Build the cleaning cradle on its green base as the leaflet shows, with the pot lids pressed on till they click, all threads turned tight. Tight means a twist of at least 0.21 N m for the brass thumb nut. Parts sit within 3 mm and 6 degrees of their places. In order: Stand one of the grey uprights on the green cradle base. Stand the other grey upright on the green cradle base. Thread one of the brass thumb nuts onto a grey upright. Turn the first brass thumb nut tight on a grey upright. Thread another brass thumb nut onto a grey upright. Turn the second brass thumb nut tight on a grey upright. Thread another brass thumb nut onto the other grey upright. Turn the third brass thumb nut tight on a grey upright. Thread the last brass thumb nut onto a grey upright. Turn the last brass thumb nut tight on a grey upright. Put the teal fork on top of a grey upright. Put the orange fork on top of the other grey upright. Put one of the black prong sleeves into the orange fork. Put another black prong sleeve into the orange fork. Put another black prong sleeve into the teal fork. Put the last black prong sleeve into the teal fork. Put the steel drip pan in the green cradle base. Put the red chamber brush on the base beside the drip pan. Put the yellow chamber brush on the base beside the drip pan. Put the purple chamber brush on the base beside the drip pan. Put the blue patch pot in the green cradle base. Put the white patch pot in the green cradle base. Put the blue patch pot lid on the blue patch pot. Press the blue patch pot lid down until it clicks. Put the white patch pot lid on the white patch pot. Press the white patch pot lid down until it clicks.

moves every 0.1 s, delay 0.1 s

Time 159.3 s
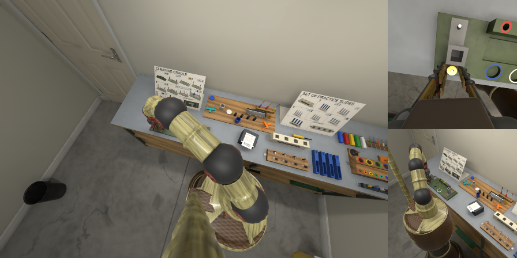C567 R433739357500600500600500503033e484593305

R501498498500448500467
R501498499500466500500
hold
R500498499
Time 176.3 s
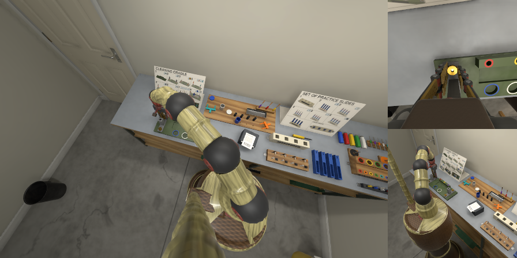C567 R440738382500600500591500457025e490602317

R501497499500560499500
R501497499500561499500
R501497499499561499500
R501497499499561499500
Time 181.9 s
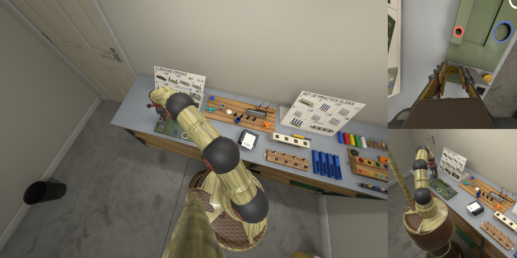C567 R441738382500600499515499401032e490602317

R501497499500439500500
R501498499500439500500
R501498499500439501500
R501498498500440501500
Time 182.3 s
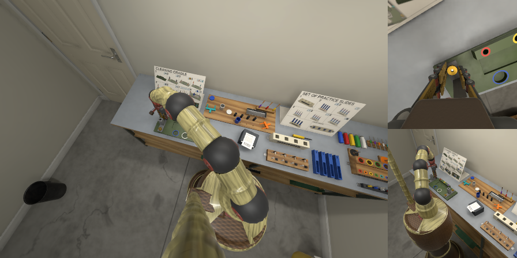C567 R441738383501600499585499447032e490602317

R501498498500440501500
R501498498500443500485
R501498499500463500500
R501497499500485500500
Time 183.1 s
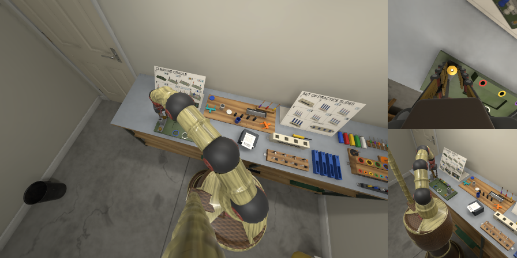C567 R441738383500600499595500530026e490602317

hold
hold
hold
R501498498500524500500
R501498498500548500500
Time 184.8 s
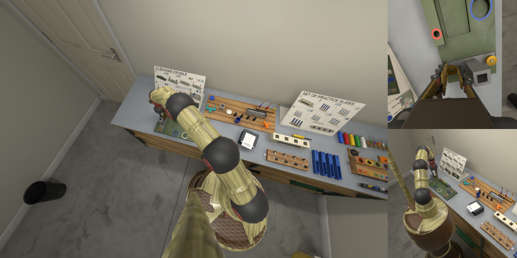C567 R440738383500600499447499415025e490602317

R502498499500503500500
hold
hold
R500498498501495500500
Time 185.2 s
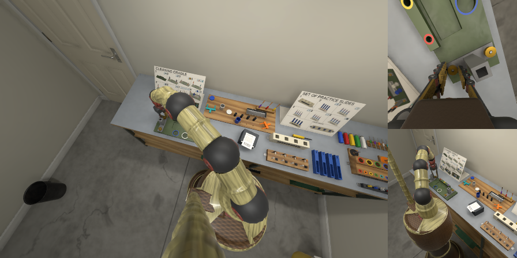C567 R441739383500600499435499424032e490602317

R500498498501476500500
R501497498500454500500
R501497499500442500500
R501498499500440501500
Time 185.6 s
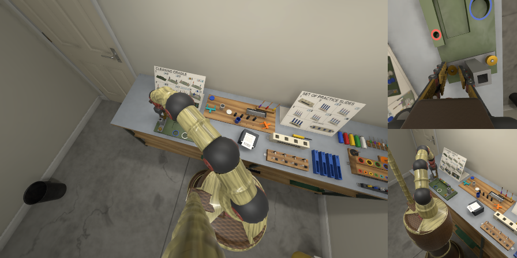C567 R441738383500600500473500404032e490602317

R501498498500439501500
R501498498500439501500
R501497499500439500500
R501498499500439500500
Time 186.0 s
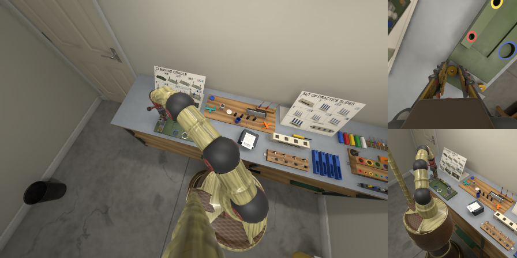C567 R441739382500600500555500416032e490602317

R500498499500439501500
R501498498500440501500
R501498499500440500500
R501497499500443500485
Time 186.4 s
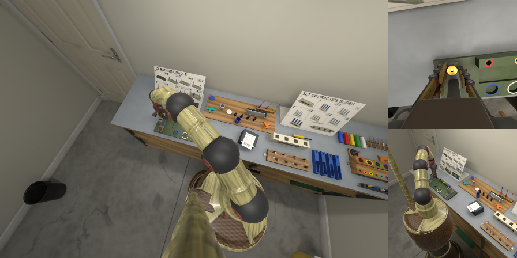C567 R441739382500600500597500476032e490602317

R500498499500463500500
R501498498500485500500
hold
hold
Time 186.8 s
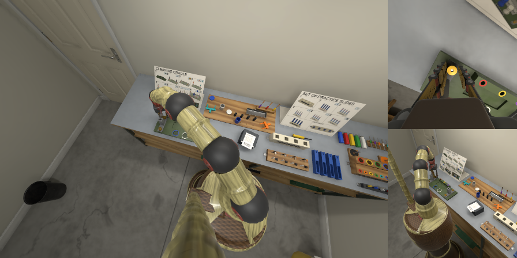C567 R441738383501600500595499530031e490602317

hold
hold
hold
R502498498500504500500
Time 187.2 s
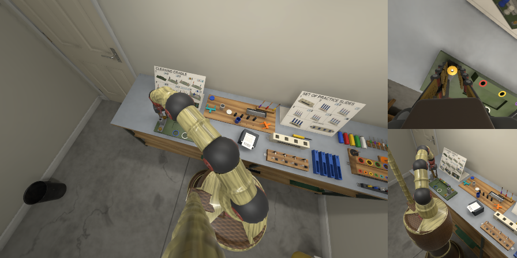C567 R441738383501600500595500530025e490602317

R501498498500524500500
R501498498500546500500
R501498498500558500500
R501498498500560499490
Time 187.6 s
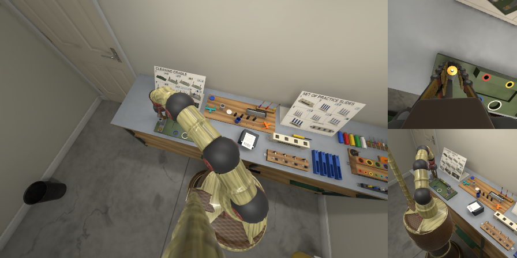C567 R441738382500600500599500488025e490602317

R501498498500561499500
R501498498500561499500
R501498498500561499500
R501498498500561499500
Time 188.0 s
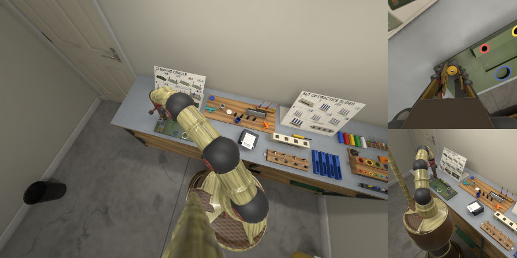C567 R441739382500600500565500424025e490602317

R501498498500561499500
R501498499500561500500
R501498499500561500500
R501498499500557499510
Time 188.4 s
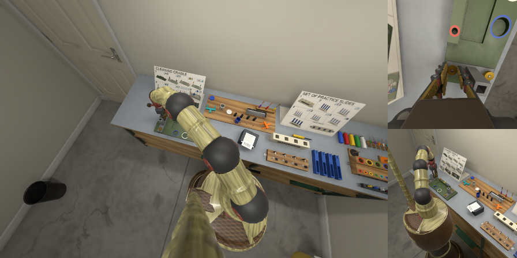C567 R441739382500600499485499401025e490602317

R501498499500537499507
hold
hold
hold
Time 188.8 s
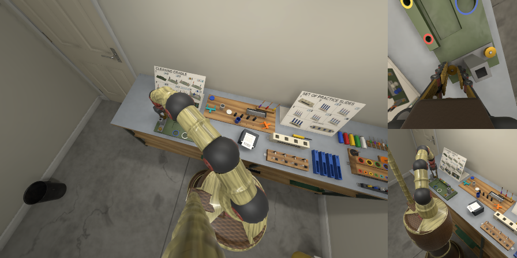C567 R441739383500600499436500423030e490602317

R501497498500500500500
R501497498500496500500
R501498498500476500500
R500498498500454501500
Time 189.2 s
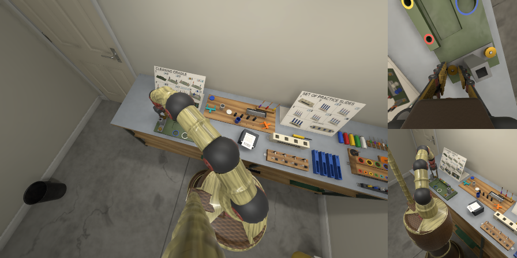C567 R441738382500600499437500422032e490602317

R500498498500442501500
R501498499500440501500
R502498499500439500500
R501498499500439501500
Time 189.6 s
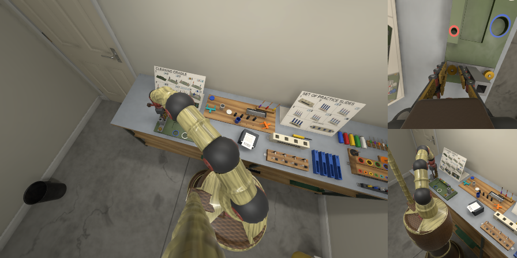C567 R441739382500600499505499400032e490602317

R501498498500439501500
R501498498500440501500
R501497499500440500500
R501497499500439501500
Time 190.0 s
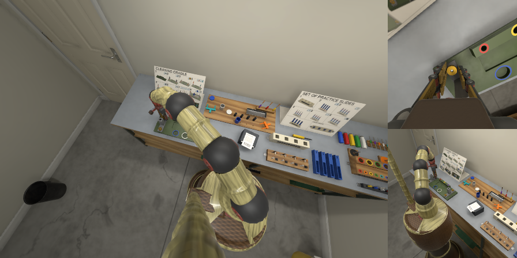C567 R441739382500600499579499438032e490602317

R501498499500439501500
R501498499500443501485
R500498499500463500500
R501498499500485500500
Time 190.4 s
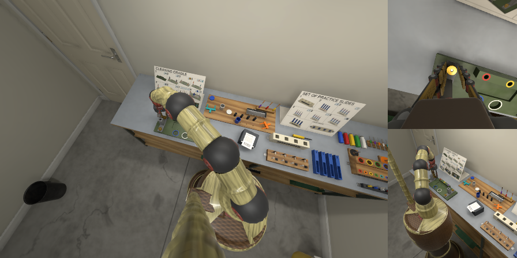C567 R441738383500600499597500525032e490602317

R501498498
hold
hold
hold
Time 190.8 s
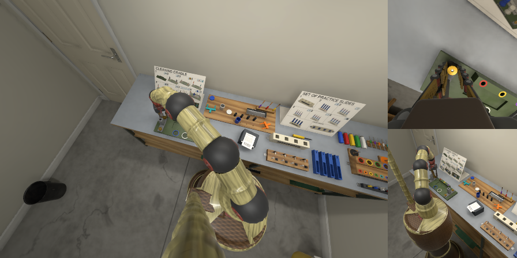C567 R441739383500600499595500530026e490602317

hold
hold
hold
R502498499501524500500
R502498499501548499500
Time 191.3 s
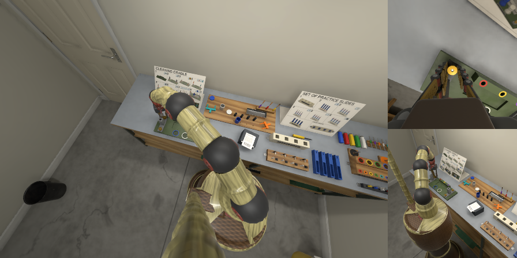C567 R441739382500600499596500528025e490602317

R502498499500560499500
R502498499500561499500
R502498499500562499500
R502498498500562499500
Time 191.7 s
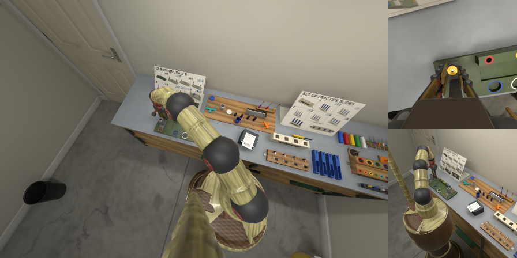C567 R441739383499600499580500440025e490602317

R502498498500561499500
R502498498500561498500
R502498498499562498500
R502498498499562499500
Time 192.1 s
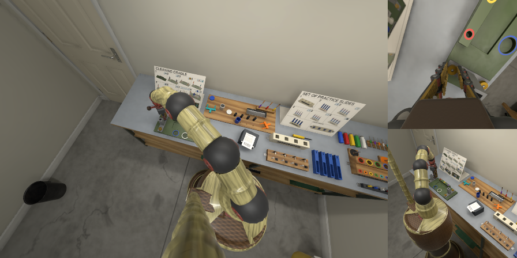C567 R441739382500600500507500400025e490602317

R502498498500562499500
R502498498500558499510
R501498498499538499507
hold
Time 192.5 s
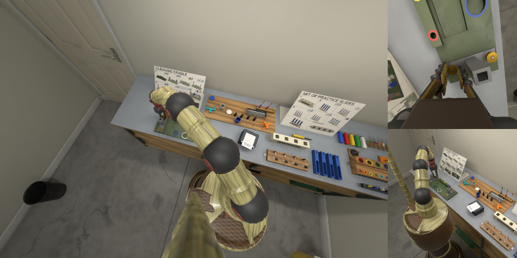C567 R441739382500600500438500422025e490602317

hold
R501497499
hold
R501498499500497500500
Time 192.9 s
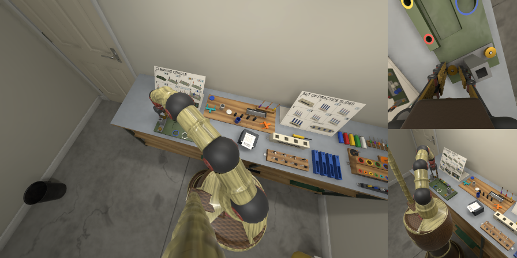C567 R441739383500600499436499423035e490602317

R501498498500477500500
R501498498500454501500
R501498498500442501500
R501498499500440501500
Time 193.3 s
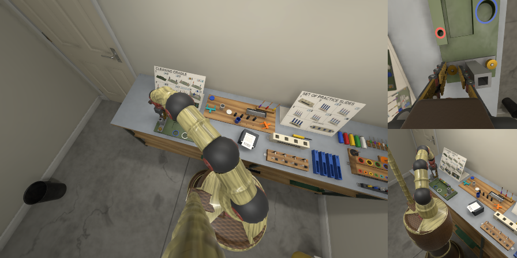C567 R441739382500600499483499401032e490602317

R501498499500439501500
R501498499500439501500
R501498498500439501500
R501497498500439501500
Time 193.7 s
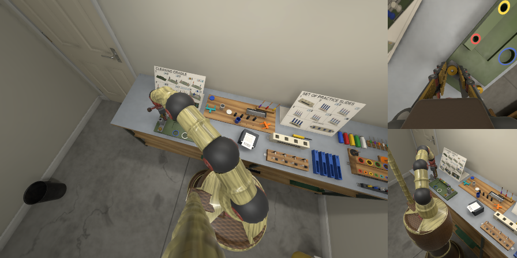C567 R441739383500600499555499416032e490603317

R501498498500439501500
R501498499501439501500
R501498499501440500500
R501497499500444500485
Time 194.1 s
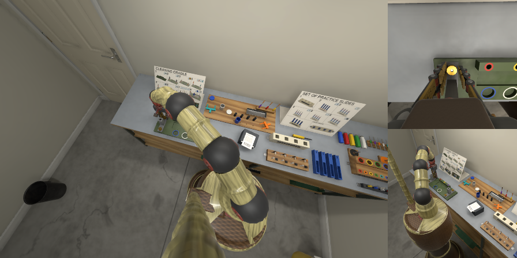C567 R441739382500600500600500498032e490602317

R500497499500463500500
hold
R501498498500497500500
hold
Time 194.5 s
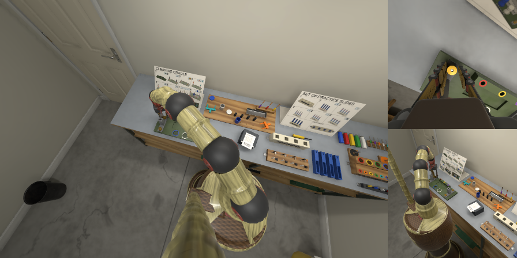C567 R441739383501600500595500530031e490602317

hold
R501498499
hold
R501498499500504500500
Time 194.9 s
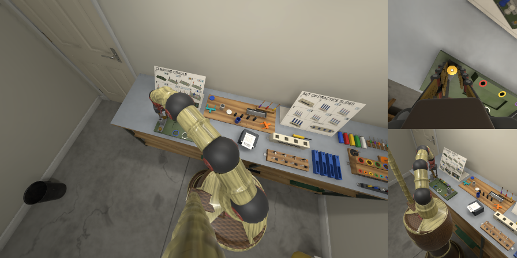C567 R441739383501600499595500531025e490602317

R501498499500524500500
R501498499500546500490
R501498499501558500500
R501498499501560499500
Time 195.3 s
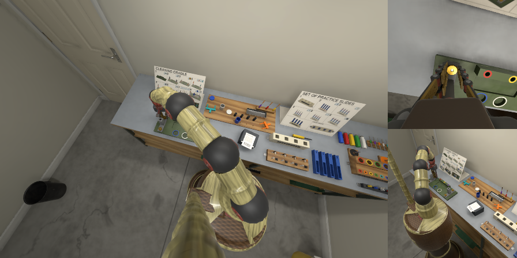C567 R441739383500600499599500489025e490603318

R501498499500561499500
R501498499500561499500
R501498499500561499500
R501498499500561499500
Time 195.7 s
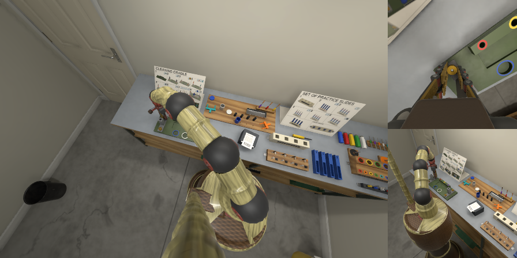C567 R441739383500600499556500417025e490602318

R501498499500561499500
R502498499500561499500
R502498499500560499500
R502498499500557499510
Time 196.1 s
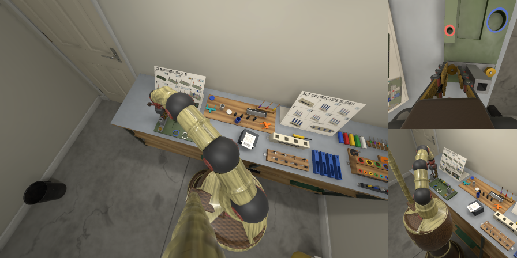C567 R441739383499600500464500407025e490602317

R502498499500537499507
R502498499500515499500
hold
hold
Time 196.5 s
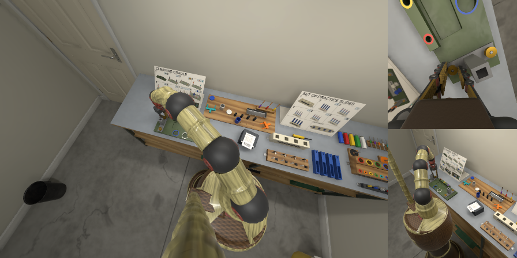C567 R441739383500600500435500424032e490602317

hold
R500498498500496500500
R500498498500476500500
R501498498500454501500
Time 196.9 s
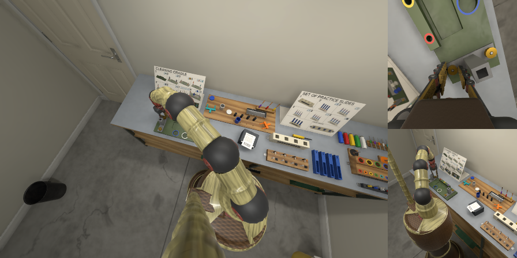C567 R441739383500600500439500420032e490602317

R501498498500442501500
R502498498500440500500
R501497499500439500500
R501498499500439501500
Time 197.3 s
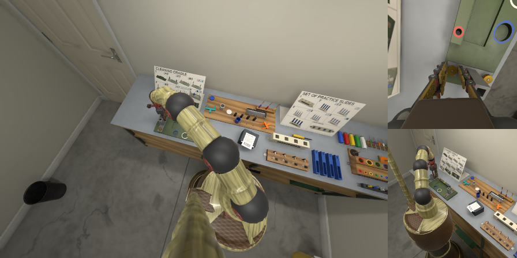C567 R441739382501600500526500403032e490602317

R501498499500439501500
R501498498500439500500
R500497499500439500500
R500498499500440501500
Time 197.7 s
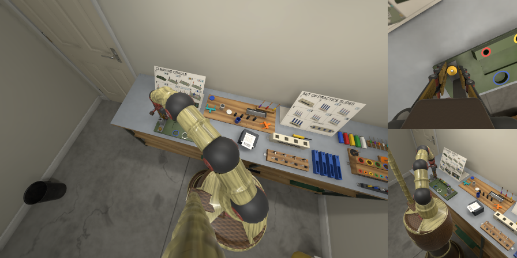C567 R440739383501600500590499457032e490602317

R501498498500440501500
R502498498500443500485
R501497499500463500500
R501498499500485500500
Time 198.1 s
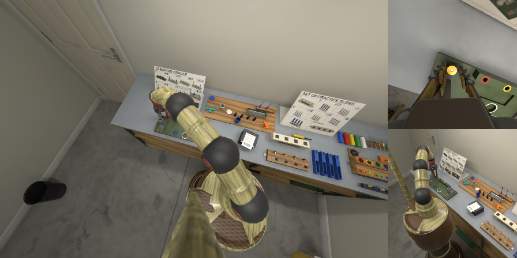C567 R441739382501600500597500525032e490602317

hold
hold
hold
hold
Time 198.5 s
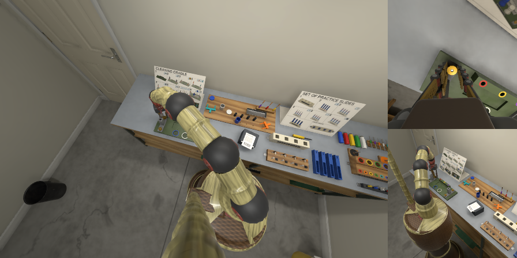C567 R441739383500600500595500530026e490602317

hold
hold
hold
R501498498500524500500
R501498498500548500500
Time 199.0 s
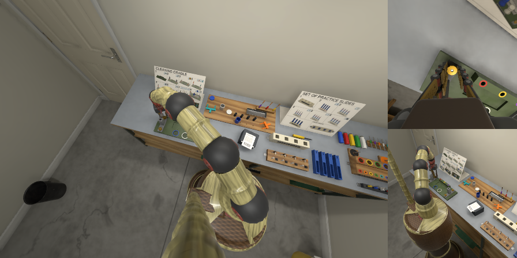C567 R441739383500600500598500520025e490602317

R501498498500560499500
R501498498500560499500
R501498499500560499500
R501498499500561499500
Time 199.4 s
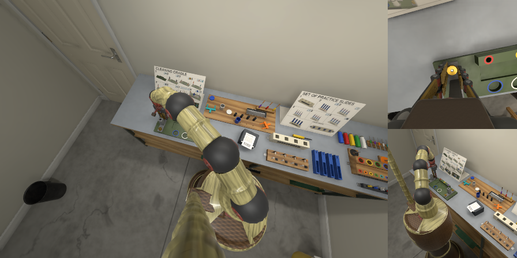C567 R441739382500600500586500448025e490602317

R501498499500561499500
R501498499500561499500
R501498499500561499500
R501498499500561499500
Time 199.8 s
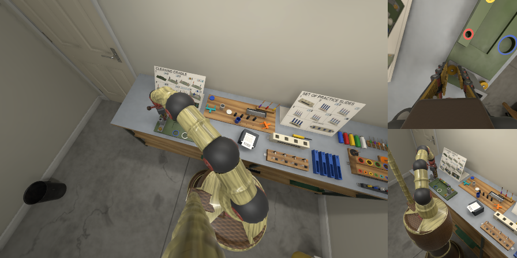C567 R441739383500600500517500401025e490602318

R501498499500560499500
R501498499500556499510
R501498499500537499507
hold
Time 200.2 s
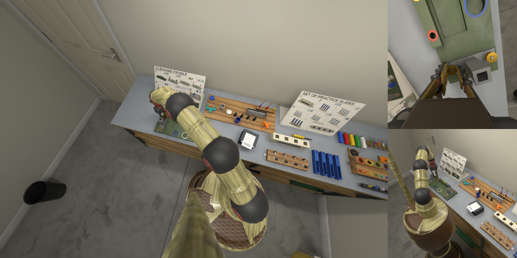C567 R441739383500600499438500422025e490602317

R502498499500503500500
hold
hold
R500497498500496500500
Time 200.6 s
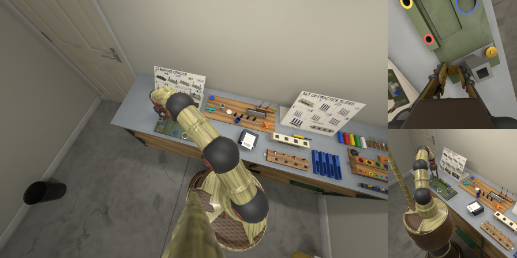C567 R441739382500600499435499424032e490602317

R500497498500476500500
R500498498500454500500
R501498498500442501500
R501498499500439501500
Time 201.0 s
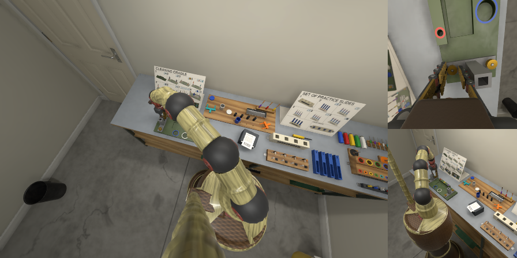C567 R440739382501600499473499404032e490603317

R502498499500439501500
R501498499500439501500
R501498498500439501500
R501498499500439501500
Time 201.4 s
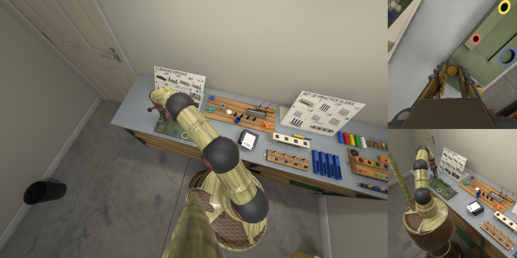C567 R441739383500600499555499417032e490603317

R501498498500440500500
R501498499501440500500
R501497499500439501500
R501498498500443501485
